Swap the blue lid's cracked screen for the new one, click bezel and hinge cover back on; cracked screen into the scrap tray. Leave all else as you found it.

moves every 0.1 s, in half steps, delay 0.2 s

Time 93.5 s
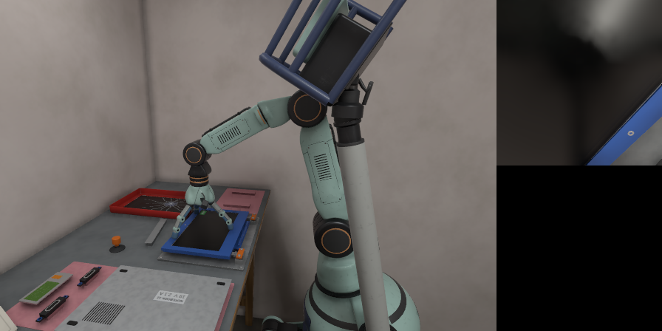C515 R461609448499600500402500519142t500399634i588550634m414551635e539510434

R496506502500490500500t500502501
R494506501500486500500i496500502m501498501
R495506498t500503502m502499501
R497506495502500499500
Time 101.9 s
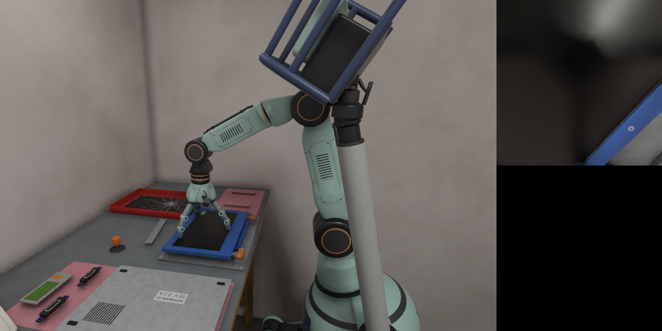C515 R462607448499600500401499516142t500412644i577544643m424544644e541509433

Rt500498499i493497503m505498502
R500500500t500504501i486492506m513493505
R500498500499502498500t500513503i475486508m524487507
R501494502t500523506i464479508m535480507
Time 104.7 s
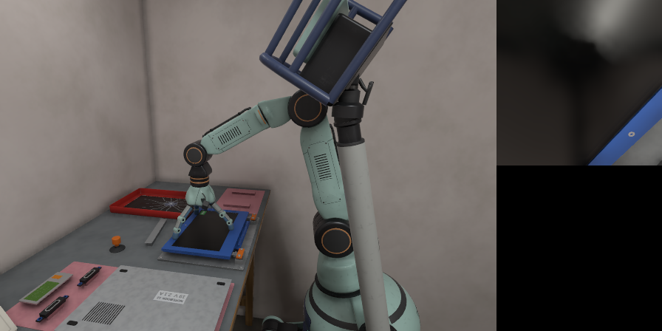C515 R461609448499600500401499517142t500399634i587550634m414550635e539510434

R500520500t500503502i498499502
R500508500t500504503i495497504m504498504
R500492500t500508505i488493507m511493507
R504482500t500513507i481489510m519489510
R508478498t500512506i484491509m516491508
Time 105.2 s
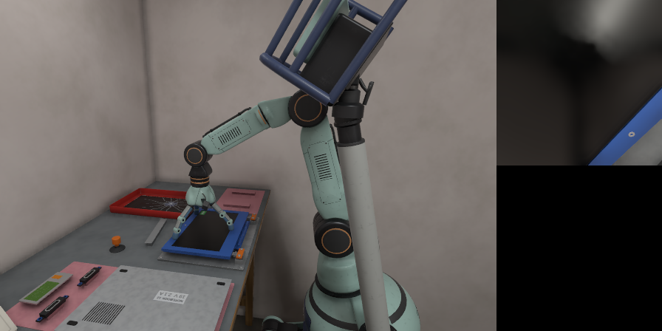C515 R461609448499600500401499517142t500400634i587550634m413550635e540510434

R506484499500500500500t500494497i508505495m492505495
Rt500490495
hold
hold
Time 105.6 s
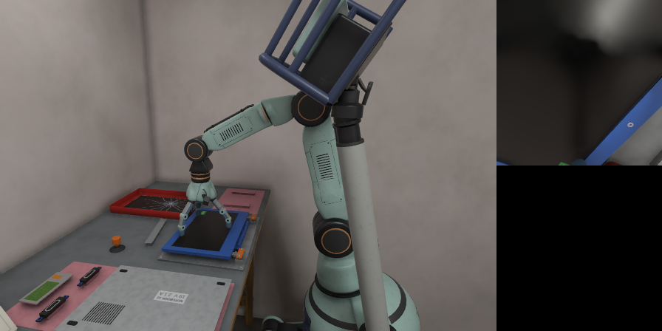C515 R462605448499600500401499517142t500410640i573542643m428542643e542509433

R500472500i502501499
R500450500
R500462500
R500488500
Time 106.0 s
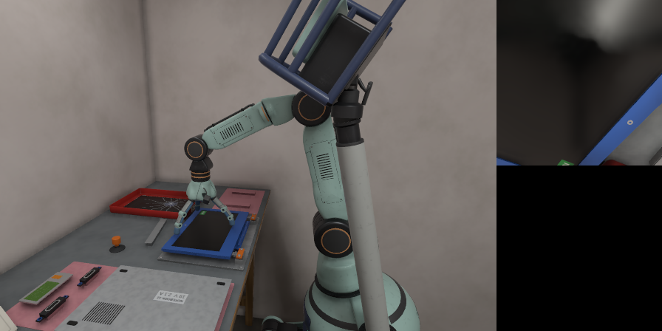C515 R462603448499600500401499517142t500400635i586550635m414550636e543509433

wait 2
Rt500501501i499499501
Rt500505504i495497504m504498503
Rt500511508i490494508m509495508
Rt500515510i487492510m513492510
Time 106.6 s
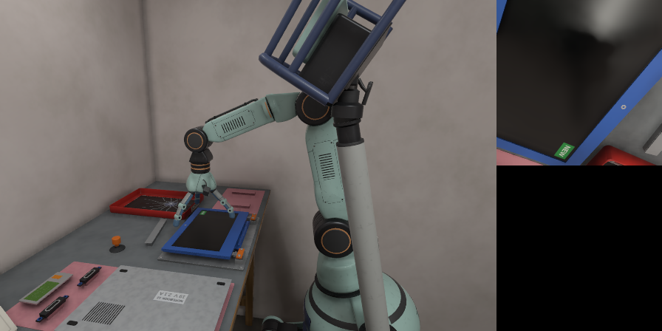C515 R462598448499600500401499517142t500401635i586550635m414550636e544509433

Rt500513508i488493509m512493509
Ri492496505
hold
hold
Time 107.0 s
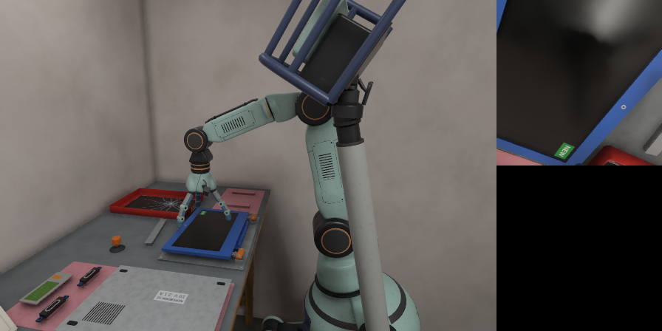C515 R462598448499600500401500517142t500415645i575543644m425543644e544509433

hold
R485500501501498502500t500512500i490494500m511494500
R468500502501496506500
R461500503501494506500i490494499m509495499
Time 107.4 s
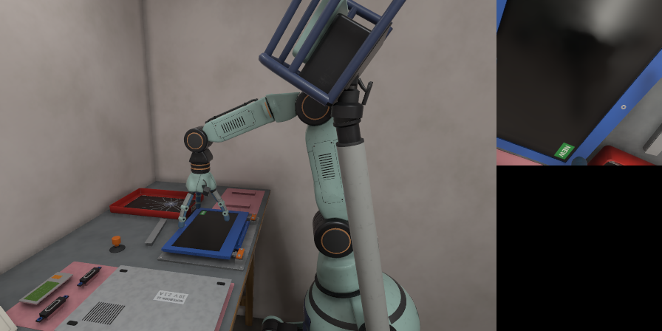C515 R462598448499600500401499517142t500419647i571541647m429541647e544509433

R461500503501494506500t500506499i491495499m508495499
R461500503501494506500t500505500i490494500m509495500
R463500502501494506500t500505500i489493501m510494500
R463500502501496506500t500506500i489493501m510494500
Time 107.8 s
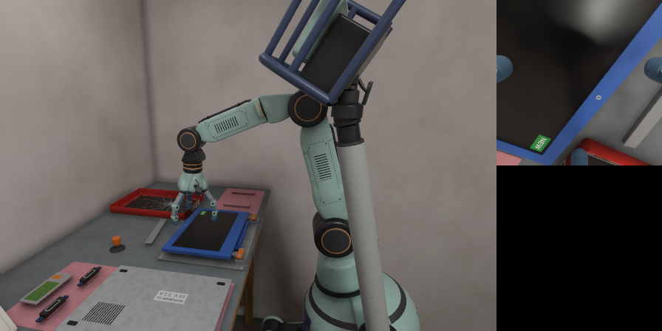C515 R454598448495600501401495513118t500432647i557533646m442533647e540510434

R463502502499496507500t500507500i490494500m510494500
R461500503500494509500t500508500i490495500m510494500
R463500502502494508500t500508500i490494497m510494499
R463500502501494506500t500509500i490494493m510494495
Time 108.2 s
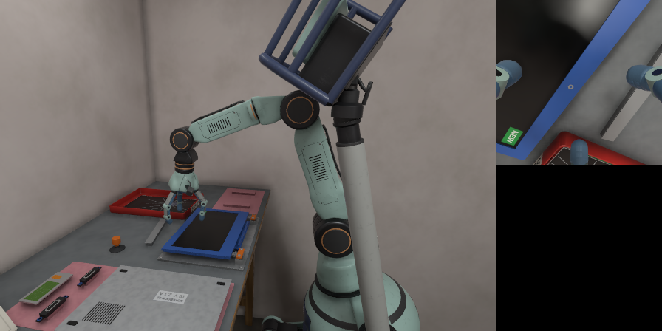C515 R445598449490600500401490509094t500440647i544526647m454527647e535511434

R463500502501494506500t500509499i490494489m510494490
R461500503501496506500t500509499i490494488m511493487
R461500503501496506500t500511495i496498494m508495490
R463502502501494506500t500512492i496498496m504498495
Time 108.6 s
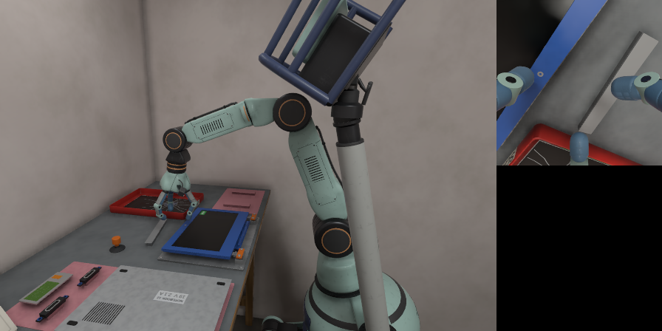C515 R437598449486599500401486505066t500450647i531518639m467519640e530513435

R463502502502494508500t500512489m502499498
R466504503501496506500t500511492m503499499
R470508503500496504500t500509499i492495496m508495496
R475516503t500499500i499500500m501500500
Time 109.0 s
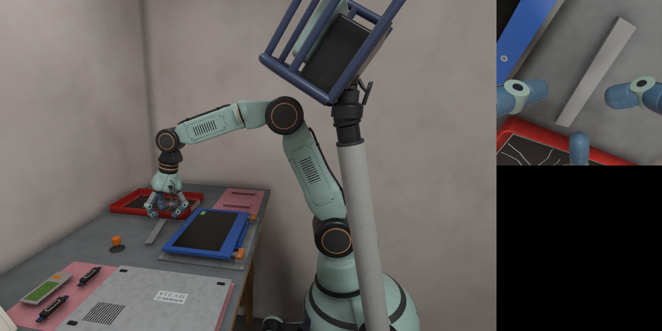C515 R429598449481598501402481501048t500465637i527515633m473515633e525516436

R479520501499500503500t500499497m498501501
R480522500t500500496i503502501m497502502
R480520500t500503498i495497497m505497498
R487514502t500500501i501500500m499501500
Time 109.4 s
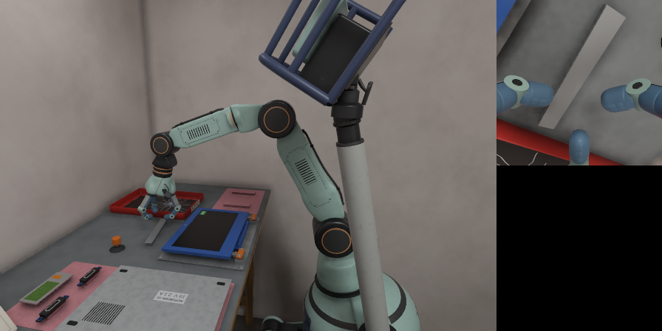C515 R423602450480598500402480500043t500468634i524515632m476514632e520518437

Rt500500499
Rt500500499
Rm498501501
R499504498
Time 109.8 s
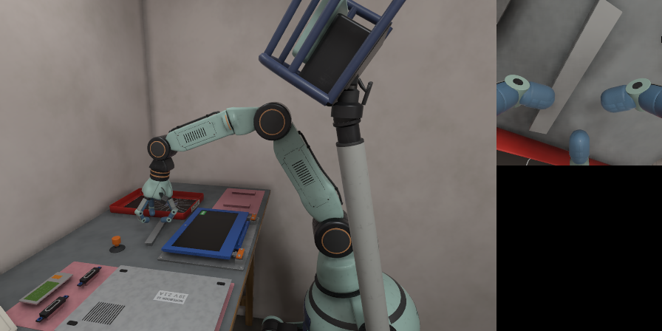C515 R421604450479598500402479500042t500470633i525514632m475514632e517520437

R501520497501498502500
R501536497
R499538498501498502500
R499534498
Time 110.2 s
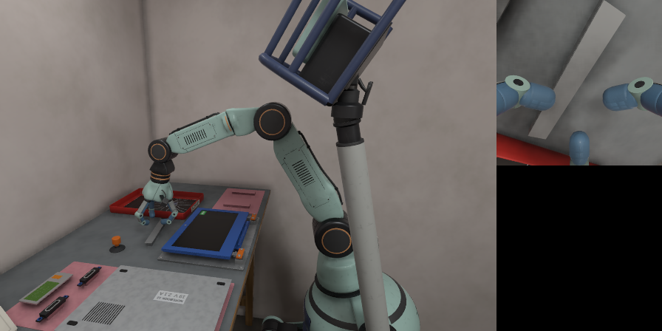C515 R421607450479598500402479499044t500470633i525515632m474515633e517520437

R500528500
R502522499
R500512500
hold
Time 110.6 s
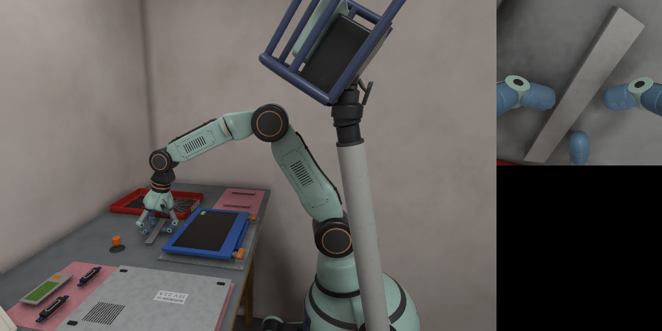C515 R421614450478598500402478499044t500470633i526515632m474515633e516521437

hold
hold
R500502500
hold
R500502500
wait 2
Rt500512500i490494500m510494500
hold
Rt500511500i490494500m511494500
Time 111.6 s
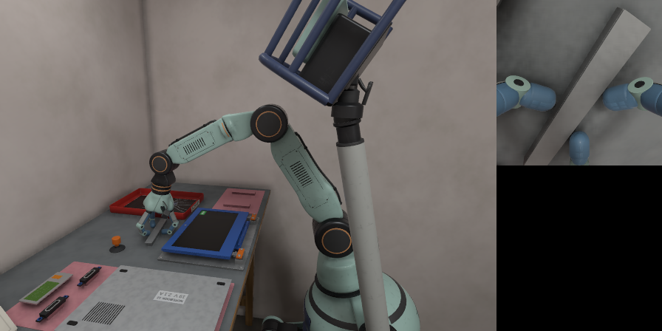C515 R421615449478598500402478499043t500471632i526515632m474515633e515521437

Rt500498499m506496499
Rt500501497i497497497m503496497
Rt500504495i494495494m505494494
Rt500507496i493494493m507494493
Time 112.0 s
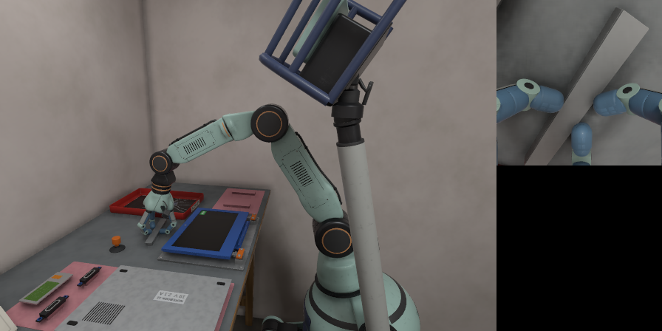C515 R421615449478598500403478499026t500477633i517512633m484512633e515521437

Rt500507496
Rt500510496i492493495m509493495
hold
hold
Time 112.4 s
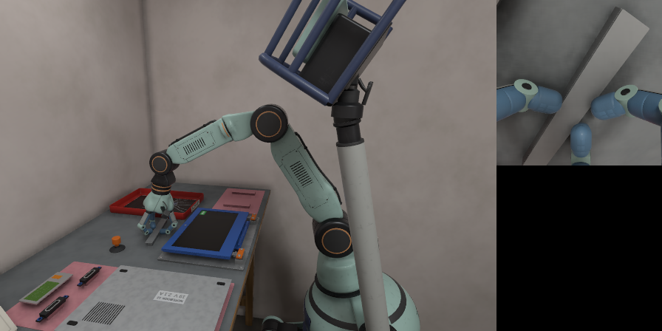C515 R421615449478598500402478499025t500476632i515511630m485511631e515521437

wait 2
R502474499
R506446499
R523434498
R544442495500504500500
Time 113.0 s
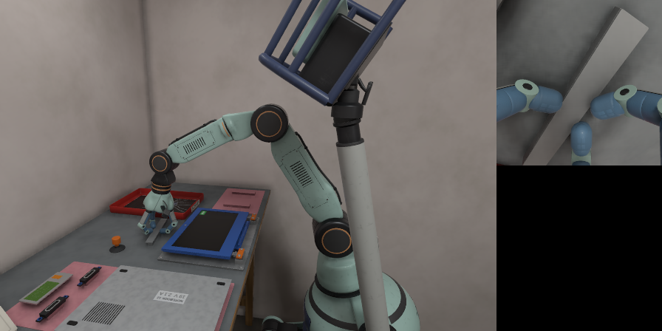C515 R421613449478598500402478499024t500476633i515510631m486510631e516521437

R577462490500508500500
R605482488499510498500
R622492486498510496500
R626498487500510496500
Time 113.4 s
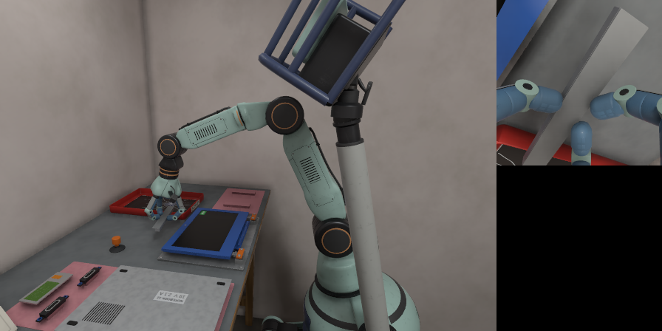C515 R431602448477597501403477501023t500476634i514510631m486510631e528514435

R628500486500510496500
R626502485500510496500
R626502485500510496500
R622504486498510496500
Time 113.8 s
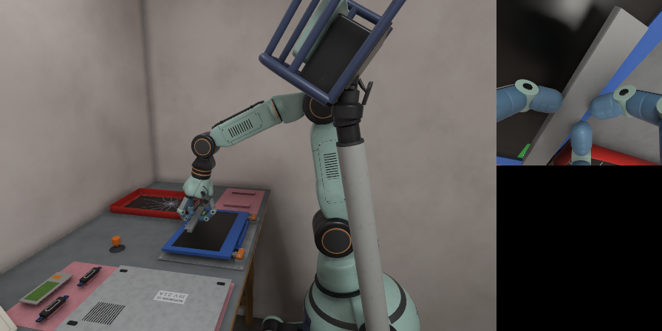C515 R458600445479598502403479509023t500476634i514510631m486510631e552507431

R607512487498508496500
R586518490500506496500
R559520494
R538518495
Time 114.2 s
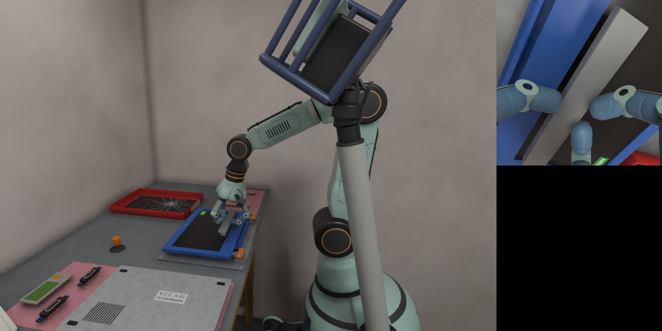C515 R484602443480598503403480516023t500476634i514510631m486510631e576507427

R517510499
hold
R500500500
hold
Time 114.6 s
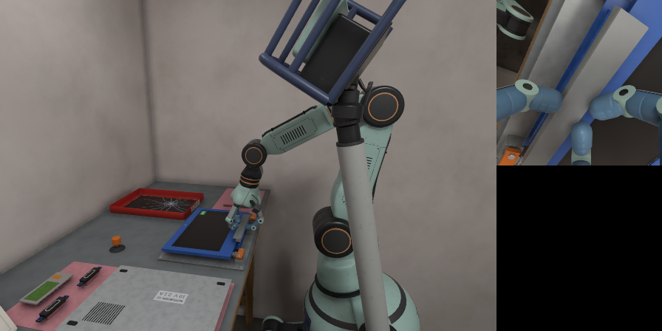C515 R493605442481598504403481517023t500476634i514510631m486510631e584508426

hold
R498508496
R497516495
R498520496499502498500
R499518498
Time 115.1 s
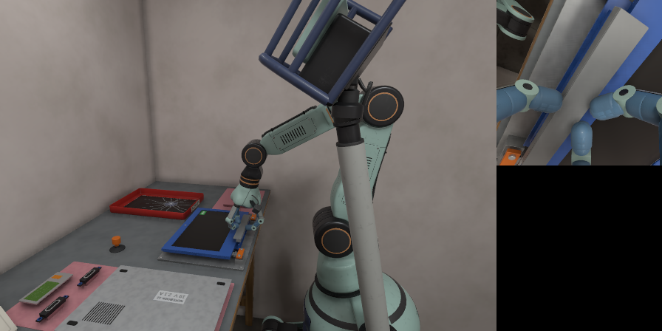C515 R493606441482598504403481517023t500476634i514510631m486510631e583508426

hold
hold
hold
R499488498
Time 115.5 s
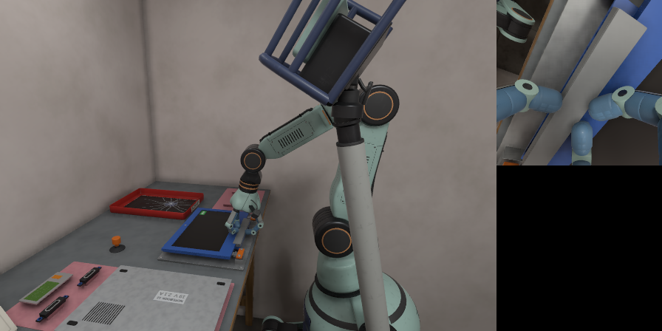C515 R493609441482598503403482518022t500476633i513510631m487510631e581508427

R499478498
R499482498
hold
hold
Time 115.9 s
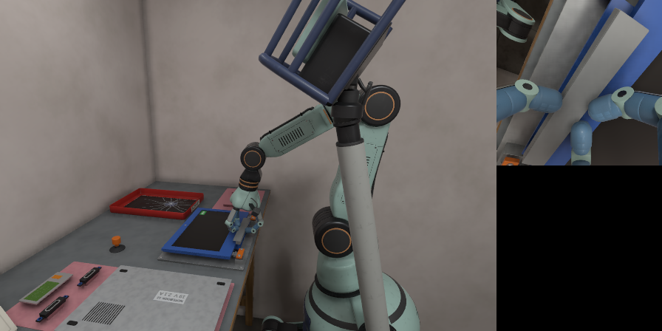C515 R493607441482598503403482518022t500476634i513510631m487510631e582508427

hold
R499506503502500499500
R499514503
R498516501501500497500
R500514500
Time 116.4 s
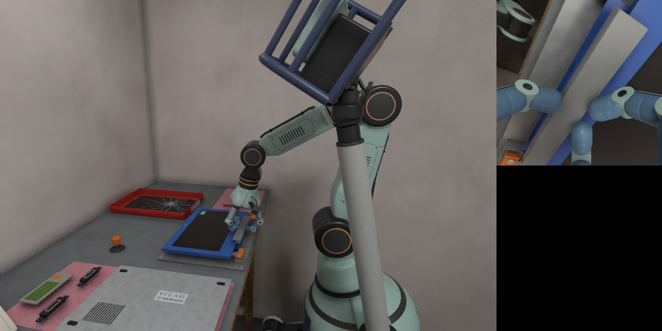C515 R493606441482598504403482518022t500476634i513510631m487510631e582508427

R500516500
hold
hold
R500500500
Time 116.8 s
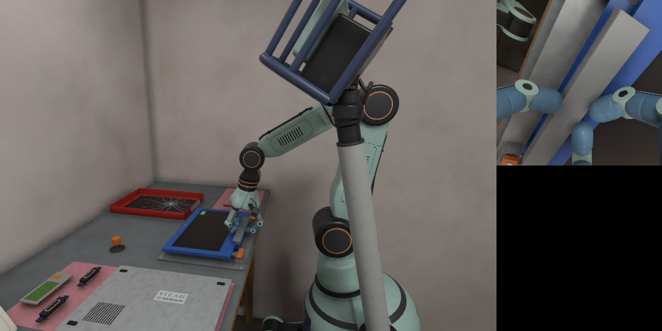C515 R493608441483599504403483517022t500476633i513510629m487510630e581508427

R501488502
R500488500
R500494500
hold
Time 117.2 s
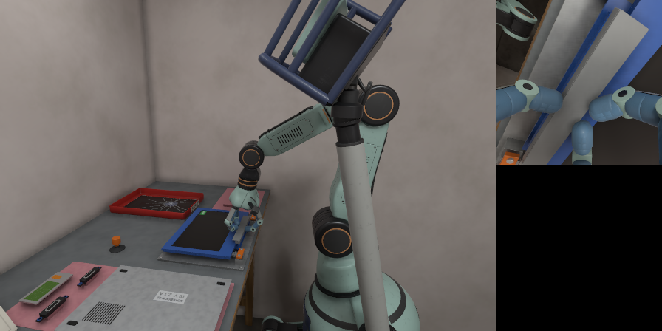C515 R493606441484599504403483517021t500476633i513510630m488510630e581508427

hold
R502508499
R501514497499500498500
R501516497
R500514500
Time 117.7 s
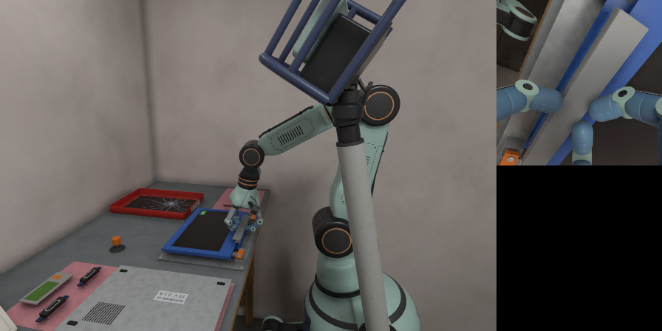C515 R493607441484599504403483517021t500476633i513510630m488510631e581508427

R500508500
hold
hold
R499506498
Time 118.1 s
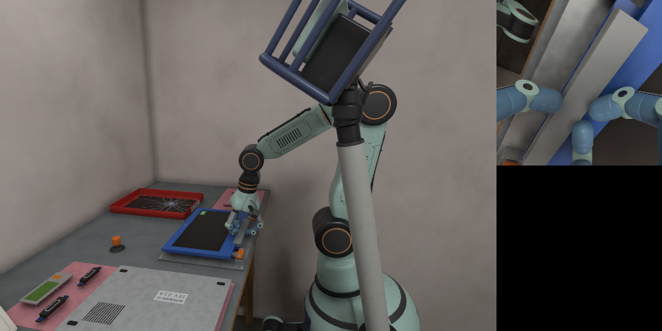C515 R493609441485599504403484517021t500476633i513510630m488510630e580508427

R499510498
R500514500
R500518500499500498500
hold
R497514499500500500500
R497508499
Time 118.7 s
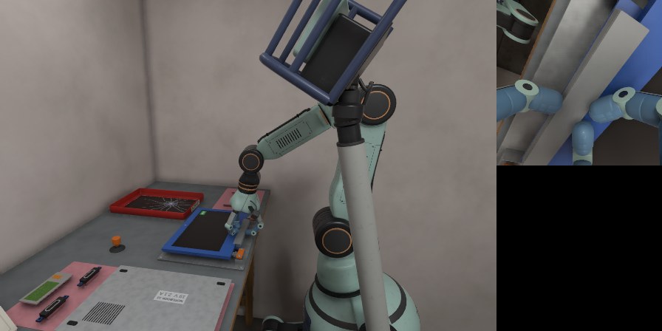C515 R493610441485599503403485517021t500477633i513510629m488510629e579507427

R499502498
R499500498
R499498498
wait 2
Rt500508495i496495496m503495496
Rt500502498i503499500m496499500
Rt500496500i511503502m489504502
Rt500493501i514505502m486505502
Rt500493501i516506503m485506503
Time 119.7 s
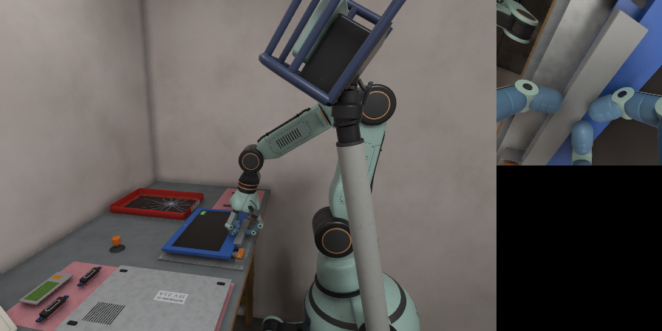C515 R493610441485599504403485517021t500476633i512510630m488510630e579507427

Rt500496499i512505502
R499492503t500499499i509504502m496502501
R499478503501500502500i507503502
R502462504501500506500t500501500i500500501m501499500
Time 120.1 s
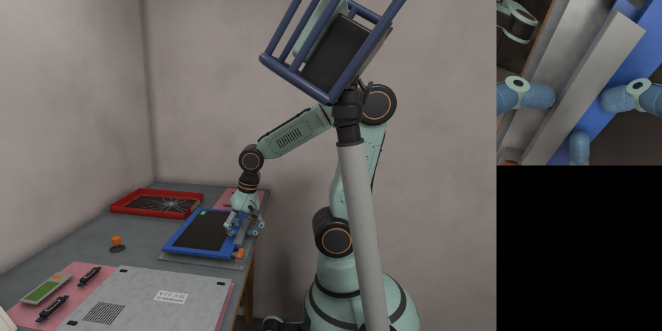C515 R493609441485599504403484517044t500469634i525515632m474515632e580508427

R503452505500500509500i496498500
R502462504501500506500
R501482502i497499499
R500496500
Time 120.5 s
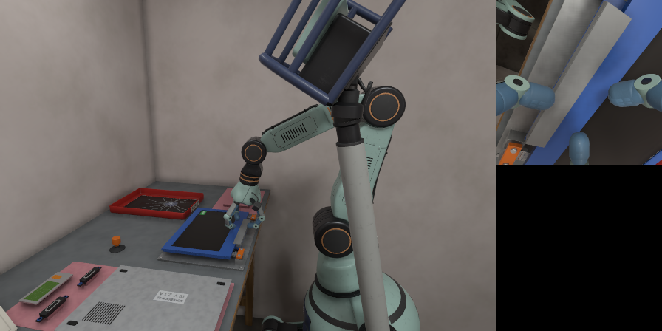C515 R493602442481598504403480517047t500470633i529516633m473515633e585509425

hold
hold
R498480501499500503500t500494506i511507513m489507513
R494456505502500508500t500480513i520511514m484509512
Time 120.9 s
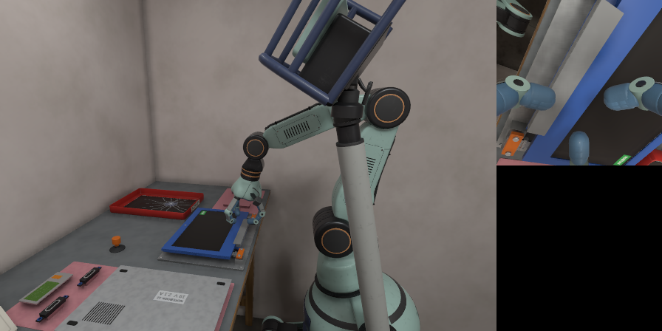C515 R493599442480598504404479517044t500470633i526515633m474515633e587509425

R485430511504500518500t500479512m482510511
R476410516506500531500m489506504
R467400520506500541500t500494502
R463404524508498545500i501501500
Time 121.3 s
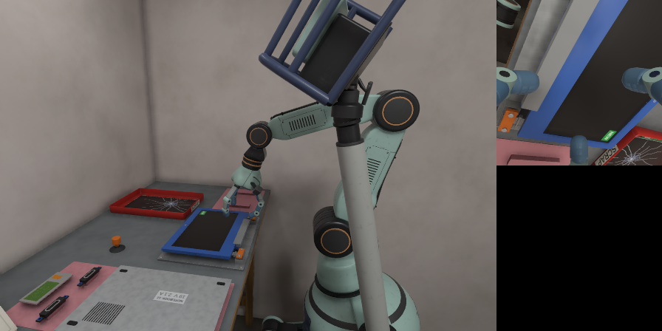C515 R490588444470595506406469517083t500451645i544525646m458524646e592510423

R467422520507498539500t500498500
R476442514506500531500
R488470508504500518500
R497492504501500506500
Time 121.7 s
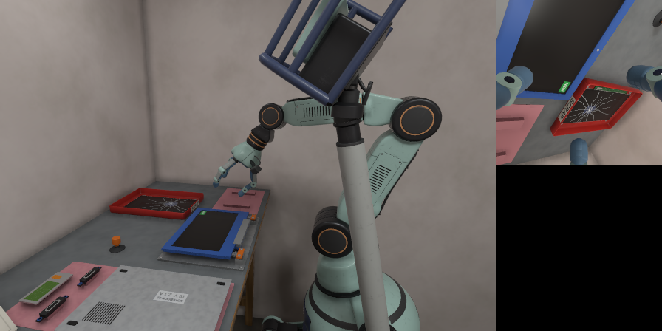C515 R483568448443582510419443514089t500448646i546526646m454526647e600515413

hold
R500500500
hold
hold
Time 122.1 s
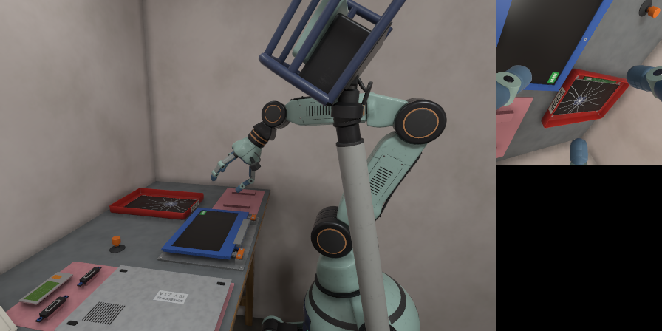C515 R482566449439579511422438513090t500447647i546526646m454526647e601516410

hold
hold
hold
hold
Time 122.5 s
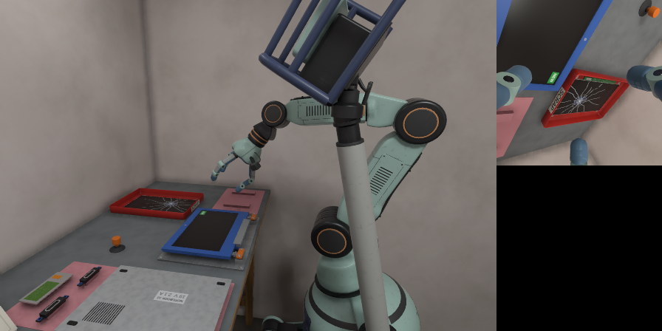C515 R482566449439579511422438513090t500447647i546526646m454526647e601516410

hold
hold
hold
hold
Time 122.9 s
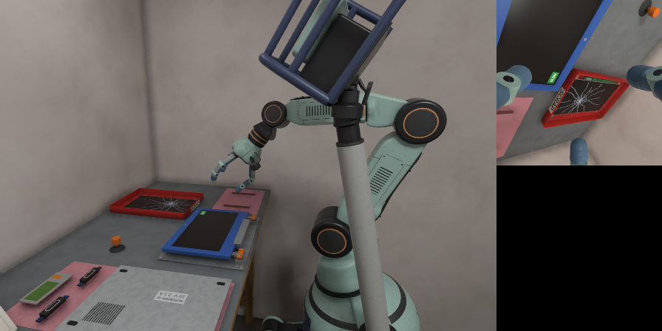C515 R482566449439579511422438513090t500447647i546526646m454526647e601516410

done
